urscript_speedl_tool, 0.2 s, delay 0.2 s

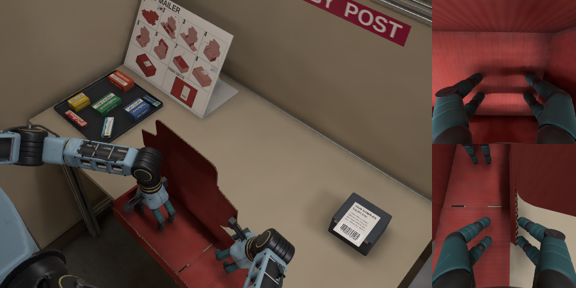R 37 1076 565, -40 82 41, 72 0 70, 43, tips 19 -29 131, 19 30 131, -19 29 131, -19 -30 131. L -173 1102 695, 0 100 -1, -70 0 72, 69, tips 18 43 131, 19 -42 131, -19 -42 131, -19 43 131. Base. Camera 1919, 0 76 65, 100 0 0

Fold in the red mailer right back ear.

speedl(in_tool([0.000, 0.000, 0.000, 0.00, 0.00, 0.00]), a=5) # right
rq_move(157) # right
set_thumb([0.000, 0.000, 0.000]) # right
set_index([0.000, 0.000, 0.000]) # right
set_middle([0.000, 0.000, 0.000]) # right
set_ring([0.000, 0.000, 0.000]) # right
speedl(in_tool([-0.002, 0.001, 0.001, 0.00, 0.00, 0.00]), a=5) # left
rq_move(94) # left
set_thumb([0.000, 0.000, 0.000]) # left
set_index([0.000, -0.005, -0.003]) # left
set_middle([0.000, -0.005, -0.003]) # left
set_ring([0.000, 0.000, 0.000]) # left
set_base([0.000, 0.000, 0.00])
